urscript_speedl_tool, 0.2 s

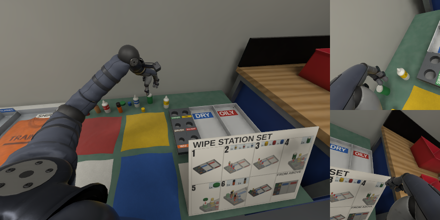R 403 233 110, 0 100 0, 41 0 91, 96, tips 15 -12 123, 21 106 124, 4 106 125, -13 107 122, -28 104 102. L -70 351 521, -1 100 -1, -44 -1 -90, 63, tips 15 -8 124, 24 -86 126, 6 -86 125, -10 -40 66, -21 -39 59. Base. Head 24 44. Camera 565, 0 69 72, 100 0 0

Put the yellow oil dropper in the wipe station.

speedl(in_tool([0.000, 0.000, 0.000, 0.00, 0.00, 0.00]), a=5) # right
rq_move(0) # right
set_thumb([0.000, 0.000, 0.000]) # right
set_index([0.000, 0.000, 0.000]) # right
set_middle([0.000, 0.000, 0.000]) # right
set_ring([0.000, 0.000, 0.000]) # right
set_little([0.000, 0.000, 0.000]) # right
speedl(in_tool([0.044, -0.184, 0.070, 0.02, 0.02, 0.06]), a=5) # left
rq_move(88) # left
set_thumb([0.000, 0.000, 0.000]) # left
set_index([0.000, 0.000, 0.000]) # left
set_middle([0.000, 0.000, 0.000]) # left
set_ring([0.000, 0.000, 0.000]) # left
set_little([0.000, 0.000, 0.000]) # left
set_base([0.000, 0.000, 0.00])
set_head([0.00, 0.00])
